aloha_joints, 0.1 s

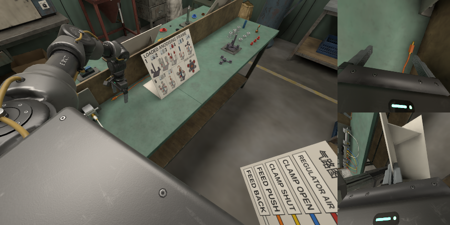R joints 94 93 -91 130 -64 29 104, 330 -375 320, 6 62 -79, 53 -69 -50, 3. L joints 80 51 -126 54 -63 18 86, 448 616 67, -22 4 -97, 19 98 0, 110. Torso joints 874. Base. Head 33 55. Camera 111 39 739, 48 31 -82, 54 -84 0
[1.393, 0.893, -2.196, 0.938, -1.096, 0.317, 1.503, 1.00, 1.647, 1.618, -1.589, 2.269, -1.118, 0.501, 1.819, 0.03, 0.874, 0.000, 0.000, 0.000, 0.574, 0.961]

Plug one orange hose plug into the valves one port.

[1.357, 0.894, -2.187, 0.894, -1.078, 0.329, 1.473, 1.00, 1.648, 1.619, -1.588, 2.269, -1.117, 0.506, 1.821, 0.00, 0.874, 0.000, 0.000, 0.000, 0.573, 0.961]
